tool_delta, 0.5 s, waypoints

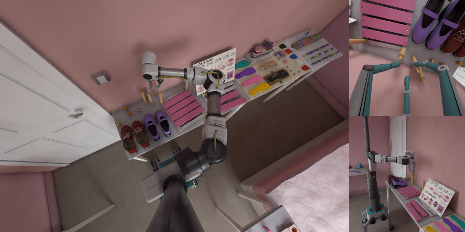R -152 877 565, -4 100 6, -97 -2 -25, 46, tips 0 -30 199, 26 14 199, -25 15 200. Base. Camera 1147, 0 93 36, 100 0 0

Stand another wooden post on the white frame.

R493533501502496366501t500500500i500500500m500501500 B500500500
